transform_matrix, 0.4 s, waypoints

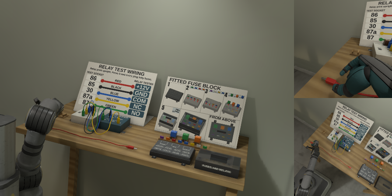R 417 180 30, 0 69 -72, 100 0 0, 14, tips 13 20 104, 13 58 105, 5 36 62. Base. Camera -913 -712 640, 93 26 -27, 30 -95 11
matrix: 0.001 1.000 0.003 0.417 0.725 -0.003 0.689 0.180 0.689 0.001 -0.725 0.030; gripper: 0.014; thumb: 0.013 0.020 0.104; index: 0.013 0.058 0.105; middle: 0.005 0.036 0.062
base: 0.000 0.000 0.000

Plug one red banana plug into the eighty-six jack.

matrix: 0.007 1.000 0.009 0.418 0.725 -0.012 0.689 0.202 0.689 0.002 -0.725 0.013; gripper: 0.005; thumb: 0.013 0.026 0.104; index: 0.013 0.050 0.106; middle: 0.005 0.037 0.062
